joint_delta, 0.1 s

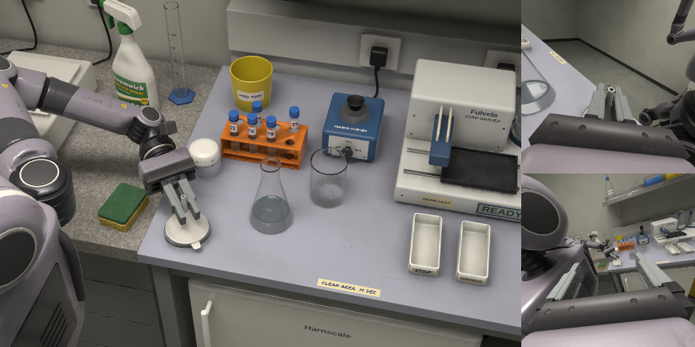R joints 56 26 -11 124 -63 74 -4, 295 -68 355, -17 98 -10, 98 16 -9, 94. L joints 84 136 -114 119 -13 62 -113, 218 406 73, 63 -74 -25, -76 -65 0, 16. Torso joints 386. Camera 580 -441 1102, -18 68 -71, 97 24 -2

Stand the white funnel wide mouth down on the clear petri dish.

L500500500500500500500529
